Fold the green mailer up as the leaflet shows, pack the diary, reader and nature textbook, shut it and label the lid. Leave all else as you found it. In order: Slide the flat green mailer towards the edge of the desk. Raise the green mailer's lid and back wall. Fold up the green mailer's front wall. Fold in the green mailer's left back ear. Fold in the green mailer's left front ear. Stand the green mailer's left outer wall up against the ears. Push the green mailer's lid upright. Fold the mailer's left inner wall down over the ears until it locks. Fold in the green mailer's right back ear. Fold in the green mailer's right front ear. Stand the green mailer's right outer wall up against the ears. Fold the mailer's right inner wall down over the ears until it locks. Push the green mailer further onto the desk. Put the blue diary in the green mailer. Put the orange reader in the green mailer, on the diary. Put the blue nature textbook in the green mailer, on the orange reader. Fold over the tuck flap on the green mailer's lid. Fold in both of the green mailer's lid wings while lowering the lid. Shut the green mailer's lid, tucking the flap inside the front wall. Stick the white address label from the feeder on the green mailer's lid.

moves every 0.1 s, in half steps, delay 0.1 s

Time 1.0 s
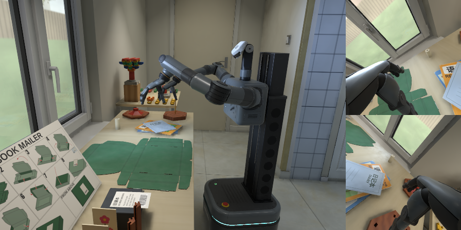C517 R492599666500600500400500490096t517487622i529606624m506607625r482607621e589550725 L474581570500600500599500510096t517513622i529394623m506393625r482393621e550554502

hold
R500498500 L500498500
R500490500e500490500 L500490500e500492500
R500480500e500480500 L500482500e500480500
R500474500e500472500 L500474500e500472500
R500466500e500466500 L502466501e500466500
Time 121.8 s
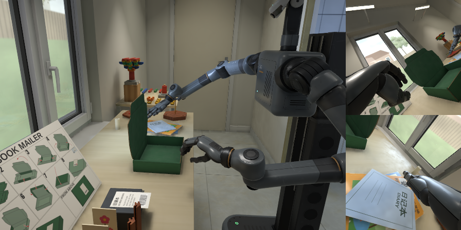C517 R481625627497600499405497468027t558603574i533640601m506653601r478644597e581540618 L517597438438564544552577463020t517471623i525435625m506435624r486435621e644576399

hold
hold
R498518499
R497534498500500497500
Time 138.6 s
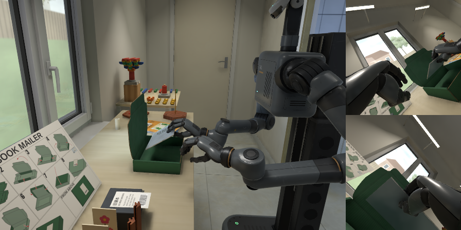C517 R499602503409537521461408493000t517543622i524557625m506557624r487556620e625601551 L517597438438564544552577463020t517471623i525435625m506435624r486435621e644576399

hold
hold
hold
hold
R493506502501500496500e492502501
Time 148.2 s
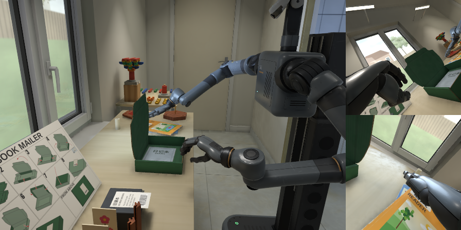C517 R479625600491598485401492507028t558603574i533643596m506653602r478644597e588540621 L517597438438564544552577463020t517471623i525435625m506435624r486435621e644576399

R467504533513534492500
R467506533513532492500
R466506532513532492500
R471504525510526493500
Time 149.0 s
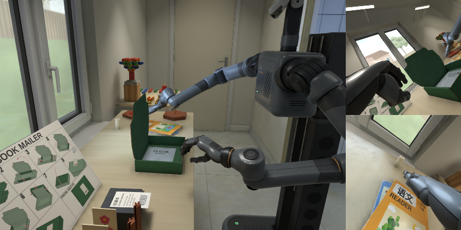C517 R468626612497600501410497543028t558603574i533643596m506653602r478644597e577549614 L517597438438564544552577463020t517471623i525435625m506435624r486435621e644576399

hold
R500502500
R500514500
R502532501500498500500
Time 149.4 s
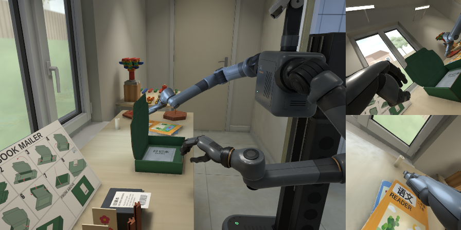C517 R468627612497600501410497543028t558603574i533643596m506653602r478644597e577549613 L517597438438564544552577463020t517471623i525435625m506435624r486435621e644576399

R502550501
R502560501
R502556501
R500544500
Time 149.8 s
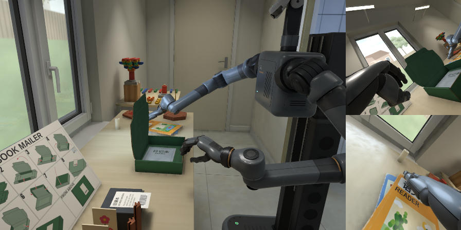C517 R468638612498600501409498542028t558603574i533643596m506653602r478644597e576555610 L517597438438564544552577463020t517471623i525435625m506435624r486435621e644576399

R500530500r500498502
R504528498r500497503
R503524500r500497502
Ri500498503m500498503
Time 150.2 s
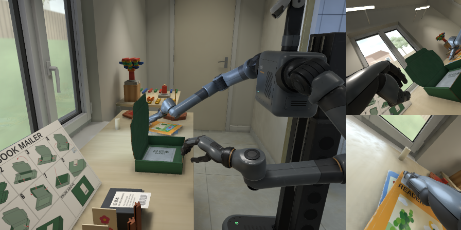C517 R468642612494600503410494542030t558603574i534644594m506655599r478647594e575559608 L518597438437564545552577463020t517471623i525435625m506435624r486435621e644576399

Rr500497504
Ri500496504m500497504r500498503
Ri499496505m500497503
R508516499i499495505r501495505
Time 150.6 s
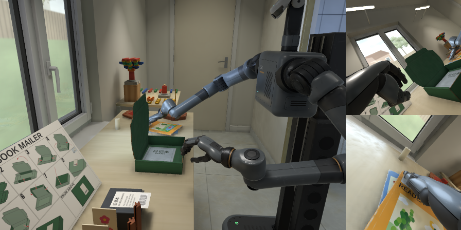C517 R468642612494600503409493542031t558603574i534645594m506655599r478647593e576560608 L518597438437564545552577463020t517471623i525435625m506435624r486435621e644576399

R515516496i499495506m500497504r501495506e500488507
R530514493m500495506r501495506
R547514491r501496505
R558516489i499494507m500496505r501495506
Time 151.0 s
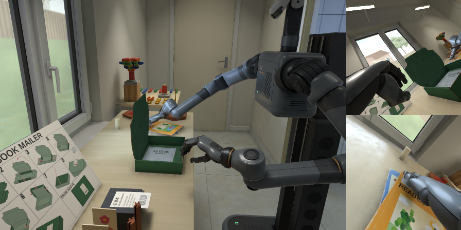C517 R471642611494600503409493542030t558603574i534645594m506655599r478647594e577558610 L518597438437564544552577463020t517471623i525435625m506435624r486435621e644576399

R564516488i499494507m500495505r501495506
R565516487r501495507
R565518487i499493507m500494506r501494507
R568518486r501493508
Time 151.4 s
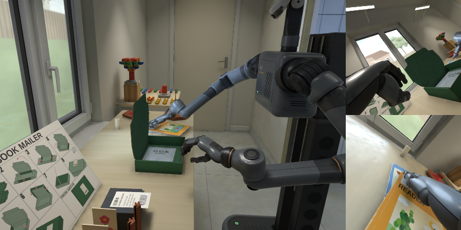C517 R483642609494600503409493541029t558603574i533644595m506653601r478646595e587556616 L518597438437564544552577463020t517471623i525435625m506435624r486435621e644576399

R570518487i499493507
R570518487i499494507e531476519
R567518488i499493507e531478516
R565518487i499494507r501493507e530482513
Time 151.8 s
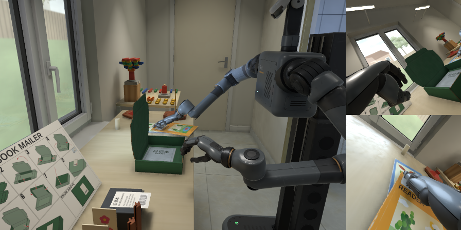C517 R496642606493600503409493541028t558603574i533642597m506652602r478645596e596553620 L518597438437564545552577463020t517471623i525435625m506435624r486435621e644576399

R562518487
R543512493
R525502497m500496504
R510482500i499495505
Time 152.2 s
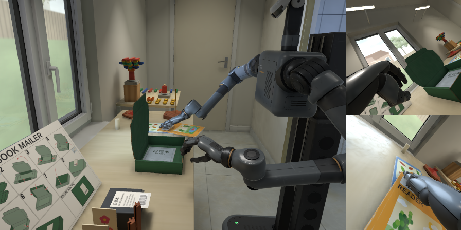C517 R505641604494600503409494542026t558603574i533641598m506650604r478643598e603549623 L518597438437564545552577463020t517471623i525435625m506435624r486435621e644576399

R506462499m500499502
R522446494i500497503m500502498r500496504
R544442491i500502498m500504496r500504497
R548452489i501505495r499506494
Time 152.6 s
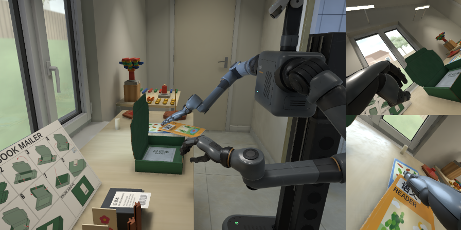C517 R509632604497600501409497542024t558603574i533637603m506650605r479638603e604542625 L517597438438564544552577463020t517471623i525435625m506435624r486435621e644576399

R540468490i501505494
R521484496m500501499r500501498
Rr500499500
R500500500i500501499r500503496
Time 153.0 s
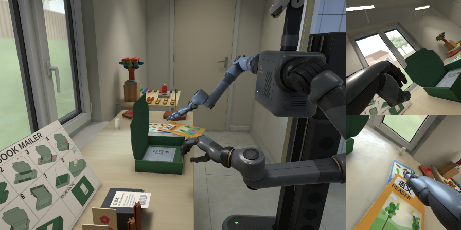C517 R516626602497600501410497543028t558603574i533642597m506653602r478641601e609532627 L517597438438564544552577463020t517471623i525435625m506435624r486435621e644576399

hold
hold
Rt511492504i499496505m500498502
Rt523467521i499489512m500487511r500498502
Rt514437539i497475522m500476518r502485512
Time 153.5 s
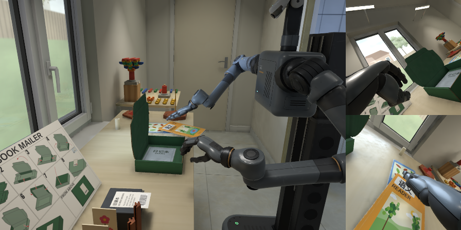C517 R516626602498600501409497542030t563600576i533641599m506652603r478641601e609532627 L517597438438564544552577463020t517471623i525435625m506435624r486435621e644576399

Rt480414545i497473520m500463519r502477516
Rt445416531m500467512r503475514
Rt445442512i498485507r502483507
Rt465468499m500491501
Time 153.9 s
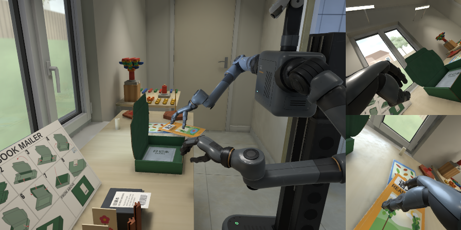C517 R516626602498600501409497542093t533501625i530611622m506610624r481613620e609532627 L517597438438564544552577463020t517471623i525435625m506435624r486435621e644576399

Rt485486497m500497501r501494501
Rt494494499
hold
R500500497t498502501i500499500m500497500r500497500
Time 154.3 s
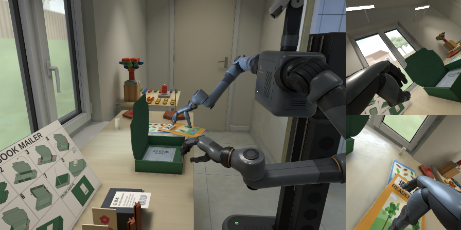C517 R516626602498600501409497542096t518487622i529602625m506607625r482607621e609532627 L517597438438564544552577463020t517471623i525435625m506435624r486435621e644576399

R497498488496494502500t499508502i499494500m500492500r501492500
R495498474490486503500t499511502i499490500m500488500r501488500
R491496458485480506500t500513501m500488500r501488500
R490496447480474507500i499492499m500488500r501488500
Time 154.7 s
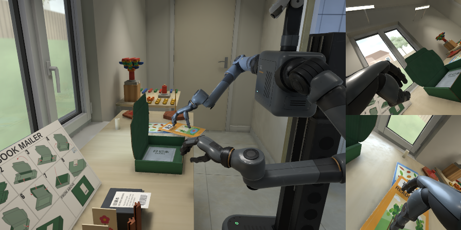C517 R515626598496600496407498536084t516495624i528593626m506597625r483597621e609532627 L517597438438564544552577463020t517471623i525435625m506435624r486435621e644576399

R488496443480472507500i499491499m500488500r501488500
R488494443478474509500i499490500m500488500r501488500
R488490443479474512500t500503498i499488500m500488500r501488500
R488486446479476514500t500508499i499488500m500488500r501488500
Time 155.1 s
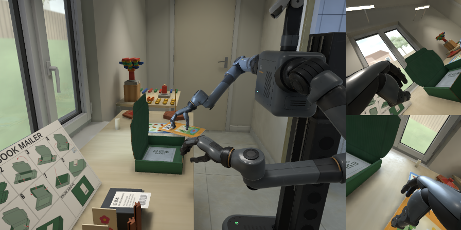C517 R512625585492597479402496517063t517503624i527582625m506583625r484582621e610533627 L517597438438564544552577463020t517471623i525435625m506435624r486435621e644576399

R489480449480478517500t500511500i499488500m500488500r501488500
R490478447478480519500t500512500i499495500m500495500r500495500
R490476450479482522500t500512500i500496500m500495500r500495500
R491474453479482524500t500511500i500498500
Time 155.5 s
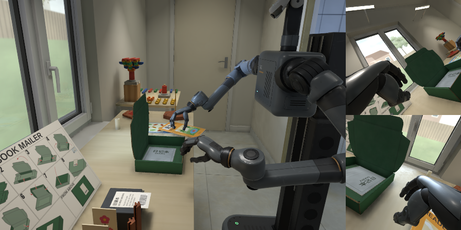C517 R510620572485591462401484502039t517515624i526570625m506571625r485571621e612540626 L517597438438564544552577463020t517471623i525435625m506435624r486435621e644576399

R492472464482486527500t500502500i500496500
R492468474483490530500t501513497i499490497m500494498
R492468481484494531500t500503500i500500499m500499500
R492470487486498532500t500509498i500497499m500498499
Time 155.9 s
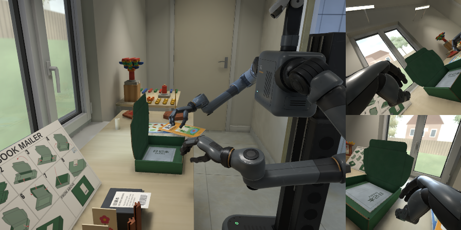C517 R507612564469579447408461496020t518527622i525563623m506566624r486568621e623559620 L517597438438564544552577463020t517471623i525435625m506435624r486435621e644576399

R496472495487502533500t501515496i500494499m500497499
R498476506490506533500t499498501i500503501m500502500
R502482514493510532500
R504484518493512532500t499490503
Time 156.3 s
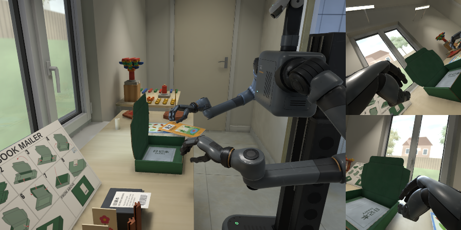C517 R506607563452566443419442501016t517533622i525563624m506566624r486568621e632573611 L517597438438564544552577463020t517471623i525435625m506435624r486435621e644576399

R508488523496516532500m500501501e540570407
R514496528500518530500e536560402
R520502533502522527500
R524508538503524525500
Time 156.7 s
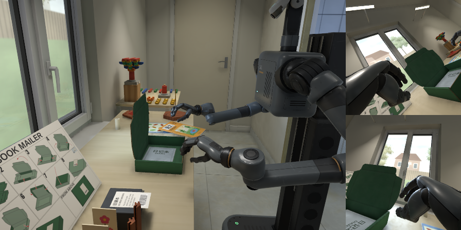C517 R507604569431551449435424511026t517526624i525568624m506568625r486568621e641587591 L517597438438564544552577463020t517471623i525435625m506435624r486435621e644576399

R527512538505526524500
R529514537506526522500
R538520536508528516500
R547528533510530513500e523504417
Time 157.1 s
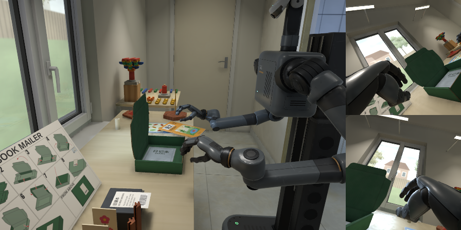C517 R514607579413539469454413520026t517526624i525568624m506568625r486568621e648594566 L517597438438564544552577463020t517471623i525435625m506435624r486435621e644576399

R553530533512532514500e524498428
R553530533513532512500e522492444
R554532531513532510500e521490453
R558536523514532508500e521488456
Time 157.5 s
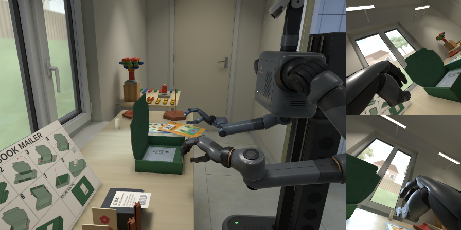C517 R524612586406533492466408521026t517526624i525568624m506568625r486568621e652593555 L517597438438564544552577463020t517471623i525435625m506435624r486435621e644576399

R565540514516530505500e527482461
R571542506516530502500e531476469
R573544503516532499500e532476474
R573546503516532499500e528480483
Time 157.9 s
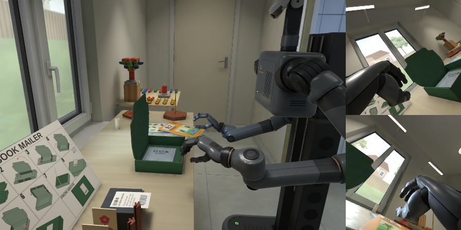C517 R541622590407529522475405517026t517526624i525568624m506568625r486568621e660588544 L517597438438564544552577463020t517471623i525435625m506435624r486435621e644576399

R566550502516528499500e518486493
R556554502513524500500e508496506
R532552501507514500500e497506520
R512548501503506500500e490512530
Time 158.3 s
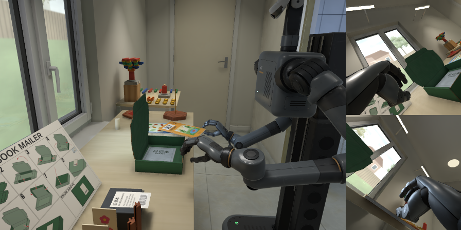C517 R553632591412526540477403512026t517526624i525568624m506568625r486568621e662586544 L517597438438564544552577463020t517471623i525435625m506435624r486435621e644576399

R502528501e492508521
R499508502501500498500e497502508
hold
R500498500
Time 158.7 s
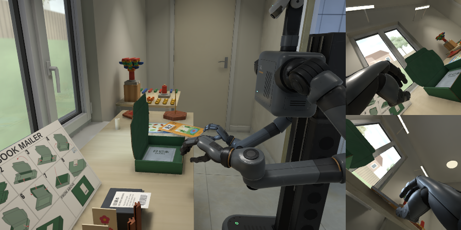C517 R554637592413526541477403511026t517526624i525568624m506568625r486568621e661588548 L517597438438564544552577463020t517471623i525435625m506435624r486435621e644576399

R499500502
R491504506
R480506510e490510520
R470506513e485512534
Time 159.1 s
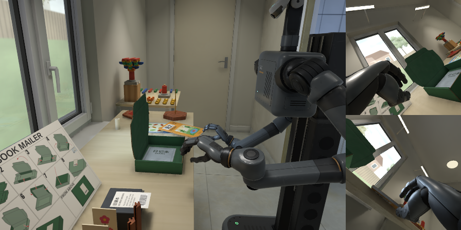C517 R552638592412525541477403511026t517526624i525568624m506568625r486568621e660588549 L517597438438564544552577463020t517471623i525435625m506435624r486435621e644576399

R464506518e481512538
R464502518e481512538
R465500516e483508535
R473498512e487506528
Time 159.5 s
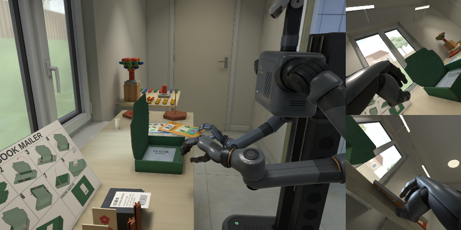C517 R545639596412526541477403511026t517526624i525568624m506568625r486568621e656591557 L517597438438564544552577463020t517471623i525435625m506435624r486435621e644576399

R483498510e492504521
R492498504
R497500500
R500500500
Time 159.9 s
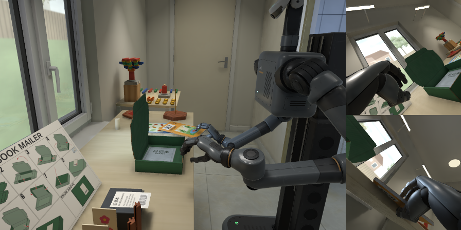C517 R541638598413526541477403511026t517526624i525568624m506568625r486568621e654592561 L517597438438564544552577463020t517471623i525435625m506435624r486435621e644576399

hold
Rt500504500i500498500m500497500r500497500
Rt500506500i500496500m500495500r500495500
Rt500506500m500494500e502498511
Rt500505500i500496500m500494500r500495500
Rt500505500i500496500m500494500r500495500
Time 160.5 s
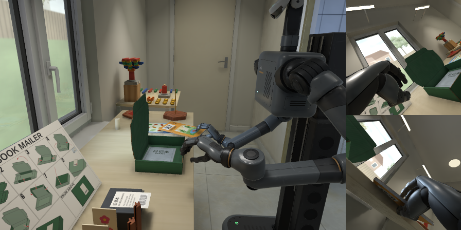C517 R541638598413526541477403511016t517531624i525564624m506563625r486564621e654591563 L517597438438564544552577463020t517471623i525435625m506435624r486435621e644576399

Rt500505500i500496500m500494500r500495500
Rt500505500i500495500m500494500r500495500
Rt500500499i500495500m500499499r500495500
Rt500500499i500495500r500495500
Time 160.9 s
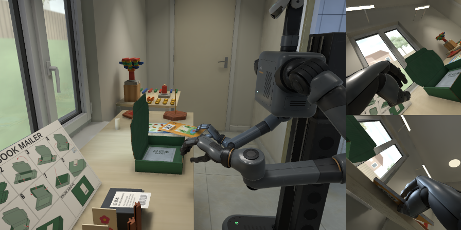C517 R541638598413526541477403511008t517535624i525560625m506558626r486558621e654591563 L517597438438564544552577463020t517471623i525435625m506435624r486435621e644576399

Rm500500499r500495500
Rt502516495i500494497m500494498r500498499
Rt504530488i499487494m500490496r500496498
Rt506539481i498481491m500488495r500494497
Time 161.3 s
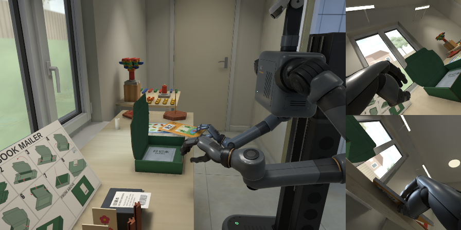C517 R541638598413526541477403511006t517534623i524556625m506557624r487554622e654591563 L517597438438564544552577463020t517471623i525435625m506435624r486435621e644576399

Rt505537481
Rm500487494
Rt506535482i498481491
hold
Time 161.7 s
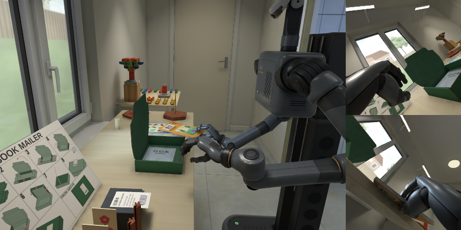C517 R541638598412525541478403510003t516537623i524556624m506557625r487555621e654592563 L517597438438564544552577463020t517471623i525435625m506435624r486435621e644576399

hold
R500492500e508494506
R500482500e516490509
R503468500497500500500
R504456498499500502500
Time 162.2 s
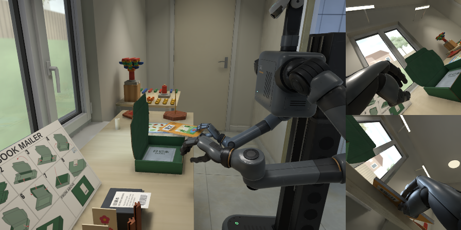C517 R542636598412525541477403510002t516537623i524556624m506556625r487555621e655590564 L517597438438564544552577463020t517471623i525435625m506435624r486435621e644576399

R508444496502500504500
R512436494502500507500
R513434492503500510500
R513434492504500511500
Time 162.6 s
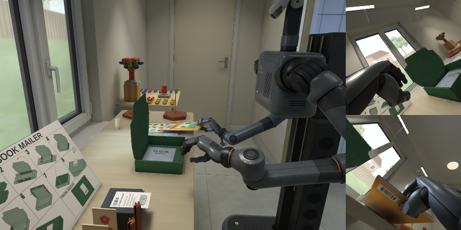C517 R543625597412522541480403510001t516538623i524556624m506556625r487555621e662587562 L517597438438564544552577463020t517471623i525435625m506435624r486435621e644576399

R515432494504500511500
R515434494504500511500t505532484i498479490m500487493r501492496
R511448496504500511500
R508462496504500508500t505530485i498477489m500486492e509490504
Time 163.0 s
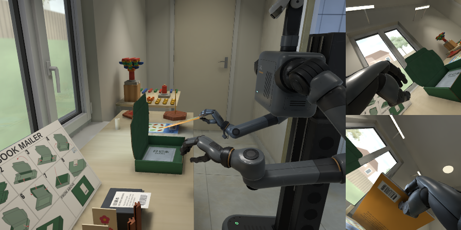C517 R547609596410514542487401507000t517541622i525559625m506557625r487555621e668582560 L517597438438564544552577463020t517471623i525435625m506435624r486435621e644576399

R504480498
R501492498
R500498500500500503500
hold
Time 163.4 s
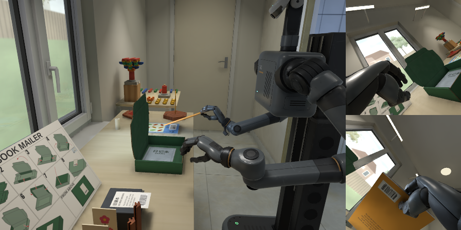C517 R547605595410513542489401506000t517541622i525559625m506556625r487555621e669580560 L517597438438564544552577463020t517471623i525435625m506435624r486435621e644576399

R498498499502498504500t504529486i498476488
R496494495502492504500
R490488490500482503500
R485482486502472501500
